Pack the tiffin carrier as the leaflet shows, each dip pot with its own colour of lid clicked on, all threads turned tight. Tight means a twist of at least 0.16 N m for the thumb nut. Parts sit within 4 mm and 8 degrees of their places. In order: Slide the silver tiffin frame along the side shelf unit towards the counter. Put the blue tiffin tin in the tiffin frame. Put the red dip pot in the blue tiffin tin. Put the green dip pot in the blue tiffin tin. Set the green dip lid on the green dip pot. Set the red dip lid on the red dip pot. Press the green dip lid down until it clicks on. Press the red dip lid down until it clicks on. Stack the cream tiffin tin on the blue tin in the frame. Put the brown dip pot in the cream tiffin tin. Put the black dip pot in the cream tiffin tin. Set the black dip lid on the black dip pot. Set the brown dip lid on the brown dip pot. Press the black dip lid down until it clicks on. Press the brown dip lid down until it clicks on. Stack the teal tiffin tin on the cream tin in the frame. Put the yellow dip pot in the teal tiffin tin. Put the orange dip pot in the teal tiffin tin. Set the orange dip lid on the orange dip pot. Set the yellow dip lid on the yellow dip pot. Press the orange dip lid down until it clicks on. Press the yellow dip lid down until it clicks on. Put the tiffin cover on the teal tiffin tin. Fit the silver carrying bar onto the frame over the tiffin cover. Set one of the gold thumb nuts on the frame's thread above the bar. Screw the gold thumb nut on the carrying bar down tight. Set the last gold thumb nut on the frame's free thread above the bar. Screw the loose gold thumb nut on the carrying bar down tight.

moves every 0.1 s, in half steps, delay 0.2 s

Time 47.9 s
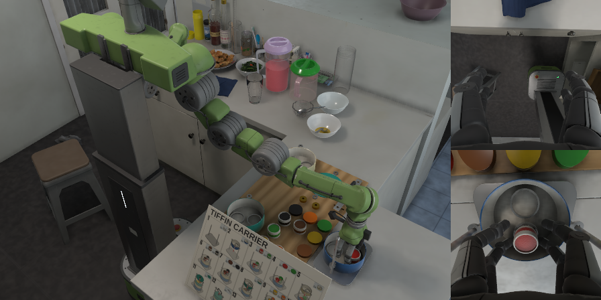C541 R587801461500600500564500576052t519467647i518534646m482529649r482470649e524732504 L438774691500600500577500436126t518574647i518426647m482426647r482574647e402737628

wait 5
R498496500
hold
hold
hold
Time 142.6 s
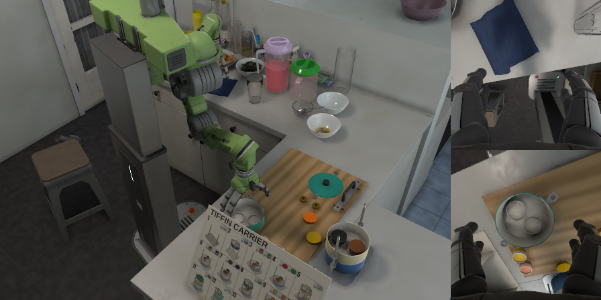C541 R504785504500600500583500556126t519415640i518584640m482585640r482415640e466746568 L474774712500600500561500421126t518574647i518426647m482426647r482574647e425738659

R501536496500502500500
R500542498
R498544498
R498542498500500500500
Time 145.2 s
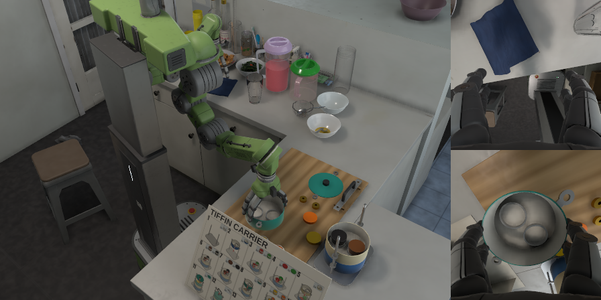C541 R525779493499600500590501544125t519428646i518568648m482568647r482429646e482742547 L474774712500600500561500421126t518574647i518426647m482426647r482574647e425738659

R597440446499518496500
R595438448497518496500
R593430451498518498500
R592426455498518498500
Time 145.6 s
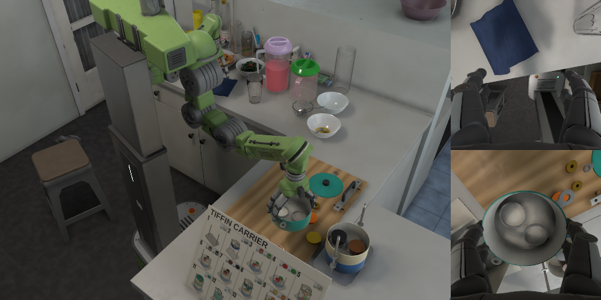C541 R544769483499600501594501535125t519428646i518568648m482568647r482429646e495733535 L474774712500600500561500421126t518574647i518426647m482426647r482574647e425738659

R590424457497518496500
R592428457497518496500
R592438455497518496500
R582472456497516496500
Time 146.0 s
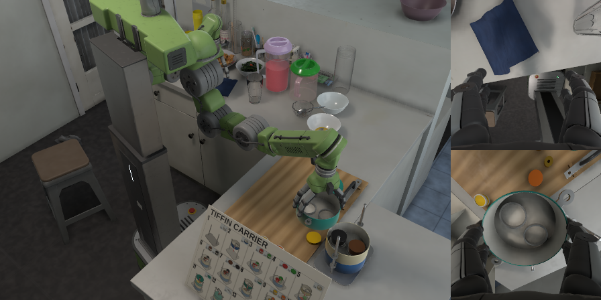C541 R566754472499600501598501521125t519428646i518568648m482568647r482429646e516716520 L474774712500600500561500421126t518574647i518426647m482426647r482574647e425738659

R567510461497514496500
R546546470497510496500
R527560477
R510554488
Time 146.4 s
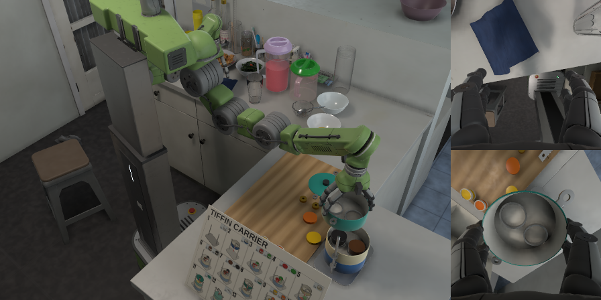C541 R582751464498600501600502510125t519428646i518568648m482568647r482429646e528712511 L474774712500600500561500421126t518574647i518426647m482426647r482574647e425738659

R499534494
hold
R494504499
hold
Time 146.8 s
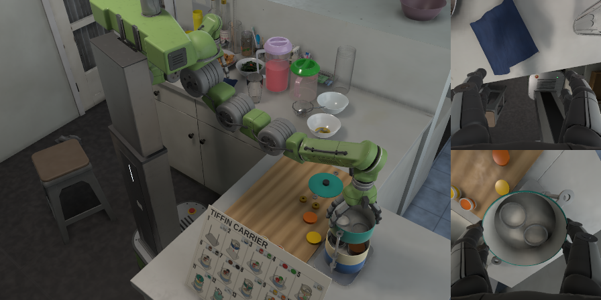C541 R585760462499600500600501509125t519428646i518568648m482568647r482429646e529716511 L474774712500600500561500421126t518574647i518426647m482426647r482574647e425738659

hold
Rr500544504
hold
R496496503
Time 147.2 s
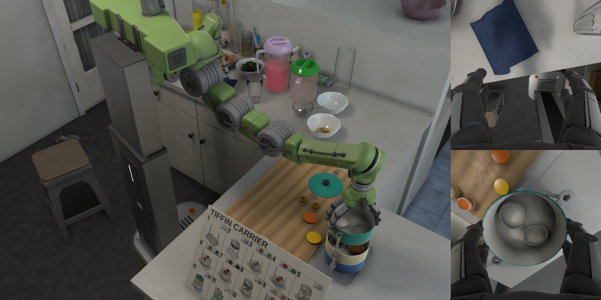C541 R585761462500600500600500509125t519428646i518568648m482568647r482429646e528717511 L474774712500600500561500421126t518574647i518426647m482426647r482574647e425738659

R497494505
hold
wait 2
R476490516500508500500
R460486531500514500500
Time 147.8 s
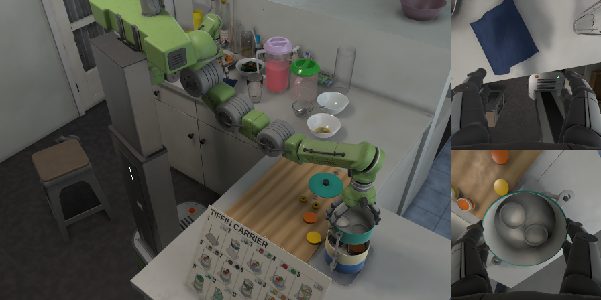C541 R585761462500600500600500509125t519428646i518568648m482568647r482429646e528718511 L474774712500600500561500421126t518574647i518426647m482426647r482574647e425738659

R463494532502506500500
R475500522502494500500
R487502510
R494500503500496502500
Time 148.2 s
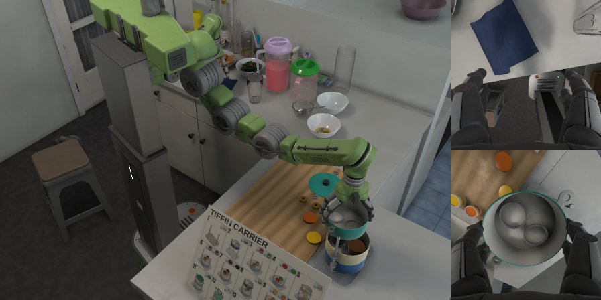C541 R580760467500600499600500503125t519428646i518568648m482568647r482429646e525723514 L474774712500600500561500421126t518574647i518426647m482426647r482574647e425738659

hold
hold
R507498493e507482493
R518498483502500498500e514472486
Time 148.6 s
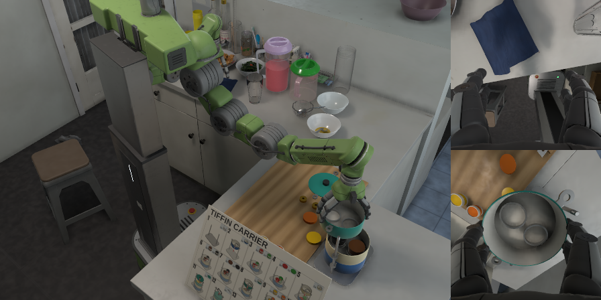C541 R579760468500600500600500507125t519428646i518568648m482568647r482429646e524724515 L474774712500600500561500421126t518574647i518426647m482426647r482574647e425738659

R523496476
R523498476502502498500
R517496481
R510498488
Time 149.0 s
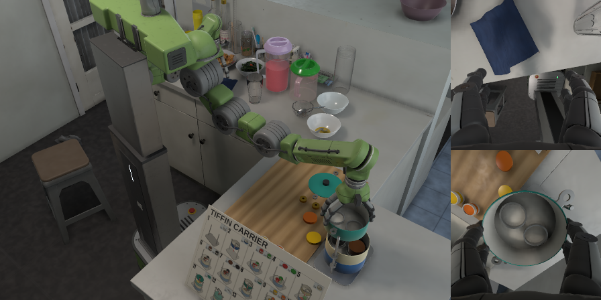C541 R582761465500600501600500507125t519428646i518568648m482568647r482429646e526719513 L474774712500600500561500421126t518574647i518426647m482426647r482574647e425738659

R503500495
R500504500
R498506500
R496508501
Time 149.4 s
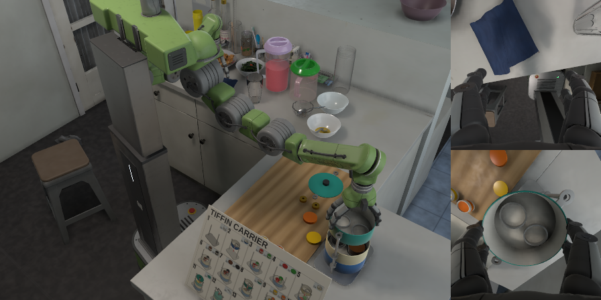C541 R585761462500600502600500506125t519428646i518568648m482568647r482429646e528716511 L474774712500600500561500421126t518574647i518426647m482426647r482574647e425738659

R496504501t499519504i501462504m501461503r501545504
hold
hold
hold
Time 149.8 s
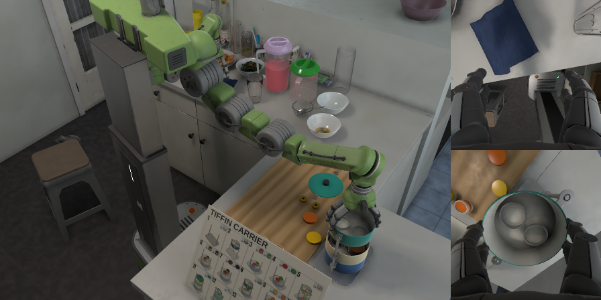C541 R585763462500600501600499506125t519428646i518568648m482568647r482429646e528717511 L474774712500600500561500421126t518574647i518426647m482426647r482574647e425738659

hold
R496500503
R496504503
R496506501
R496506501
R496506501
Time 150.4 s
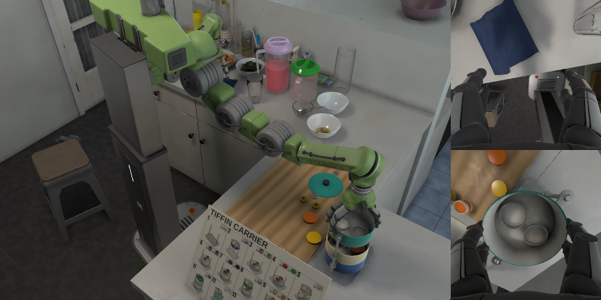C541 R586764462501600501600499506125t519428646i518568648m482568647r482429646e528717511 L474774712500600500561500421126t518574647i518426647m482426647r482574647e425738659

R496506501
R496502501
hold
hold
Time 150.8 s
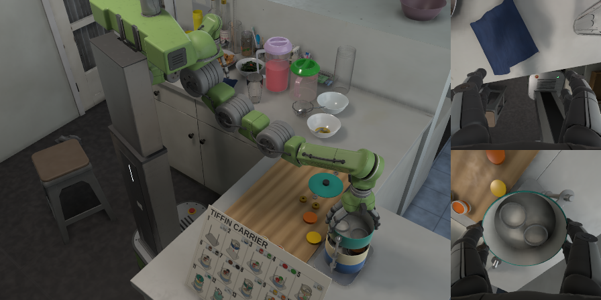C541 R586766462500600501600499506125t519428646i518568648m482568647r482429646e528718511 L474774712500600500561500421126t518574647i518426647m482426647r482574647e425738659

hold
R498518500
R498540500
R496542503
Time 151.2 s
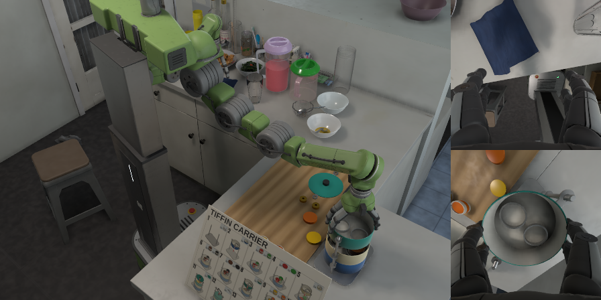C541 R586768462501600501600499507125t519428646i518568648m482568647r482429646e528719511 L474774712500600500561500421126t518574647i518426647m482426647r482574647e425738659

R496526501
R496510501
R496502501t499519505i501463504m501462503r501546504
hold
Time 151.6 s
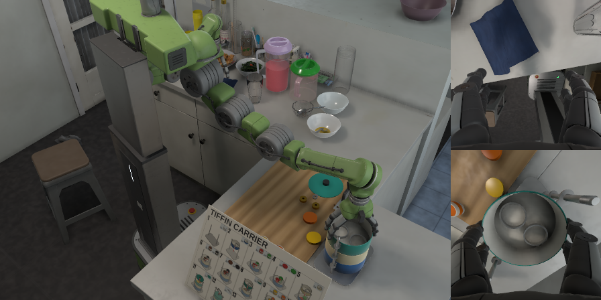C541 R586775462500600502600499507125t519428646i518568648m482568647r482429646e527722512 L474774712500600500561500421126t518574647i518426647m482426647r482574647e425738659

hold
Rt500514504i501472504m501471504r501535505
Rt500505501i500491502m500490502r500511503
Rt500499500i500501500m500501500r500499500
Rt500499500m500501500
Rt500498501i500501501m500501501r500499501
R496494501t500498501i500501501m500501501r500499501
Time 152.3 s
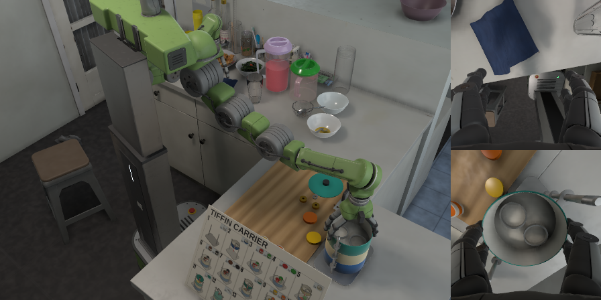C541 R586775462500600501600500506126t519426645i518571647m482570647r482427646e527722512 L474774712500600500561500421126t518574647i518426647m482426647r482574647e425738659

R496478501t500495498i500505498m500506499r500496499
R496462501t500489494i500512493m500513494r500490494
R498460502t500492495m500511494r500492495
R496470503t500497497i500507495
R496484503i500502499m500502498
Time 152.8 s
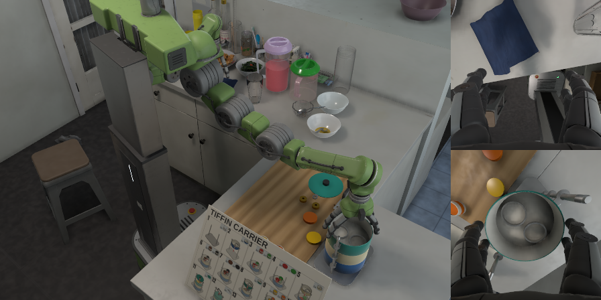C541 R586771462501600501600499506126t519420644i518576646m482576646r482422645e527721511 L474774712500600500561500421126t518574647i518426647m482426647r482574647e425738659

hold
hold
hold
R470488505500504500500t500504503i500497502m500498502r500503502
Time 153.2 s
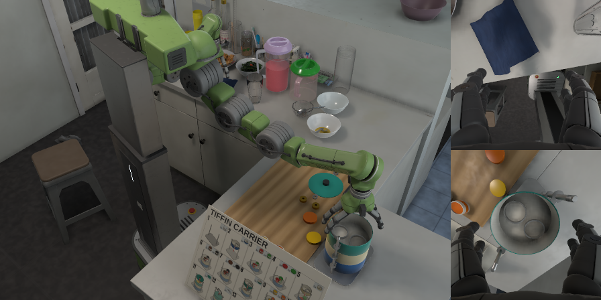C541 R586767462501600501600499506126t519417641i518583641m482583641r482417641e528719511 L474774712500600500561500421126t518574647i518426647m482426647r482574647e425738659

R439478510500506500500t500509506i500491505m500493505r500508505
R407476517t500512505i500487505m500489505r500512505
R388476524500498500500t500510503i500487504m500486504r500513504
R381484531500492502500t500507501i500490502m500487502r500512502
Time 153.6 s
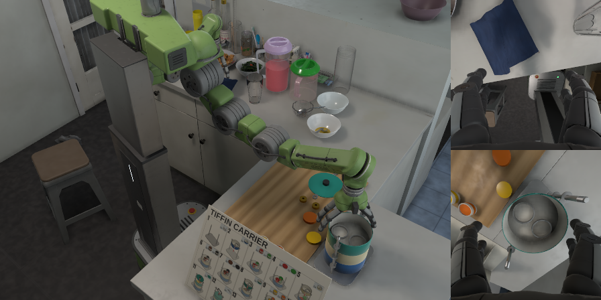C541 R576764464501600501600499504126t519425646i518576645m482578645r482423645e521726513 L474774712500600500561500421126t518574647i518426647m482426647r482574647e425738659

R382492533501486504500i500489500m500489500r500511500
R382510535503484504500t500502500i500489500m500489500r500512500
R380528535503484504500t500504500i500489500m500489500r500511500
R388554532t500509500i500489500m500488500r500512500
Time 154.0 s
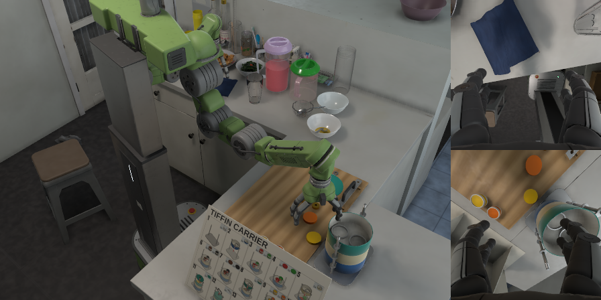C541 R552763470502600500599498512114t519432647i518561647m482562647r482438647e504729524 L474774712500600500561500421126t518574647i518426647m482426647r482574647e425738659

R397574529501498504500t500510500i500489500m500488500r500512500
R406592523501502504500t500510500i500489500m500489500r500512500
R412598520501504504500t500509500i500489500m500488500r500512500
R424592516t500509500i500489500m500488500r500512500
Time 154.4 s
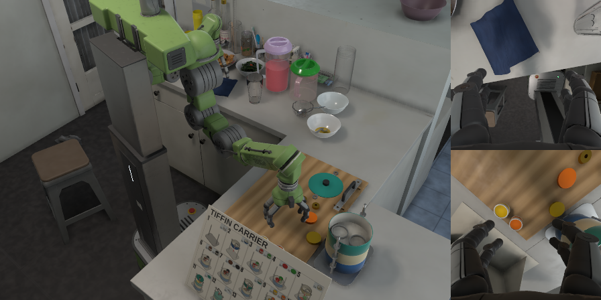C541 R533774475501600499599499516093t519441647i518550647m482549647r482451647e492737532 L474774712500600500561500421126t518574647i518426647m482426647r482574647e425738659

R433580513t500509500i500489500m500489500r500510500
R451558508t500510500i500495500m500495500r500505500
R468536505t500510500i500495500m500496500r500504500
R484516503t500510500r500502500
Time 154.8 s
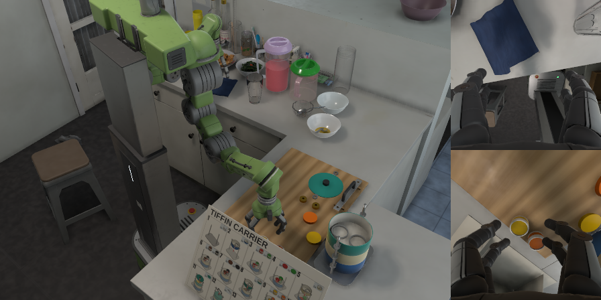C541 R518793478500600500599500514067t519454647i518537647m482536647r482464647e481753542 L474774712500600500561500421126t518574647i518426647m482426647r482574647e425738659

Rt500501500i500497500m500496500r500503500
Rt500507499i500487498m500487498r500513498
Rt500503500i500499500m500500499r500501500
Rt500507499i500493499m500495499r500506499
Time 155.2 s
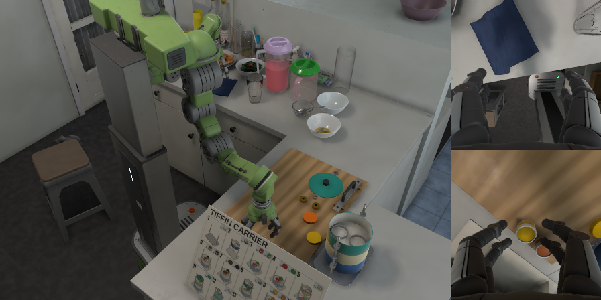C541 R516795479500600500599500514057t519461647i518534647m482533647r482466647e480755543 L474774712500600500561500421126t518574647i518426647m482426647r482574647e425738659

Rt500501500i500506501m500507501r500494501
hold
R500500498i500505500
Rr500497500
hold
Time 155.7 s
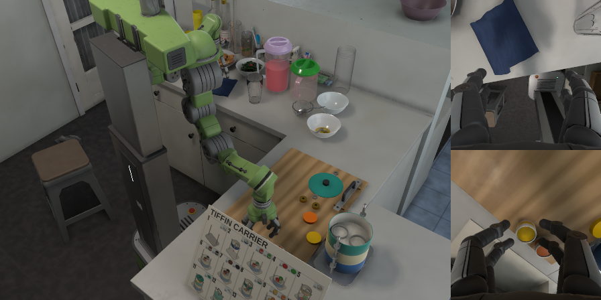C541 R516795479500600500599500514051t519466646i518533647m482533647r482468647e480754543 L474774712500600500561500421126t518574647i518426647m482426647r482574647e425738659

hold
R498518502
R498534502
R498538502
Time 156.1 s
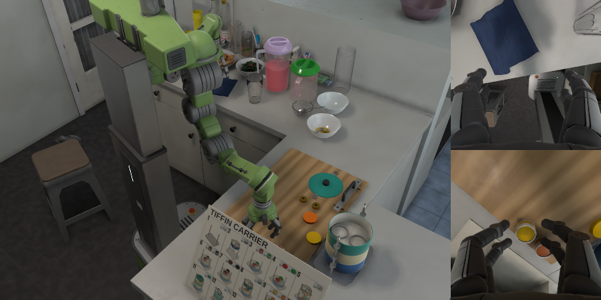C541 R516795478500600500599500514052t519466646i518534646m482534647r482466647e480754543 L474774712500600500561500421126t518574647i518426647m482426647r482574647e425738659

R498528500
R498516500
R498506500
hold
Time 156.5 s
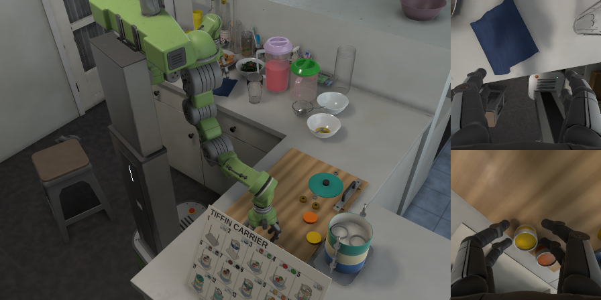C541 R516803479499600500599501514052t519466646i518534646m482534647r482466647e480758544 L474774712500600500561500421126t518574647i518426647m482426647r482574647e425738659

hold
Rm500495500r500505500
Rm500497501r500503501
Rm500497501r500503501
Rm500497501r500503501
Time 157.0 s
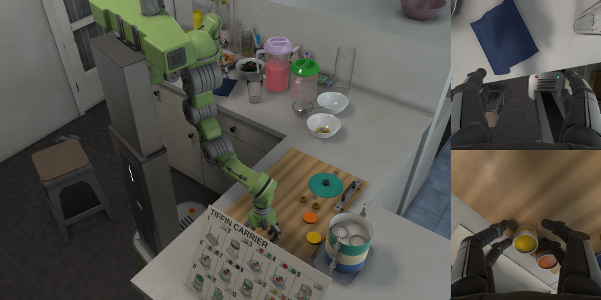C541 R516803479500600500599500514052t519466647i518534646m482532647r482468647e480758544 L474774712500600500561500421126t518574647i518426647m482426647r482574647e425738659

Rm500496501
Rm500496500r500504500
Rm500495500r500504500
Rm500495500r500503501
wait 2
Rr500504500
hold
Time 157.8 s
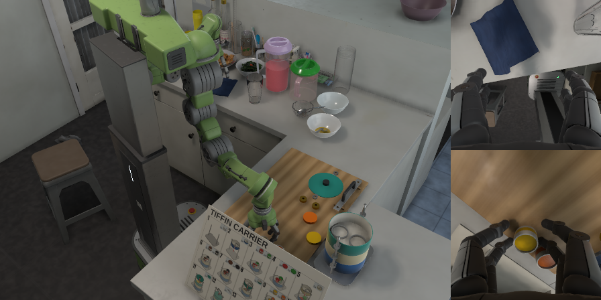C541 R516803479500600500599500514052t519466647i518534646m482529649r482470649e480758544 L474774712500600500561500421126t518574647i518426647m482426647r482574647e425738659

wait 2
R498490500
R498478500
R498466500
R498462500
R498474500
R498488498
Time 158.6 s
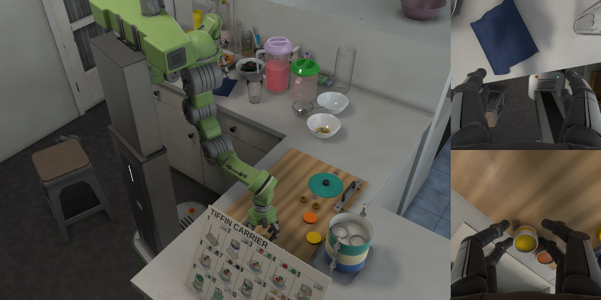C541 R516798479500600500599500514052t519466647i518534646m482528649r482470649e480756544 L474774712500600500561500421126t518574647i518426647m482426647r482574647e425738659

hold
hold
R512476502500496500500
R529450503500492500500
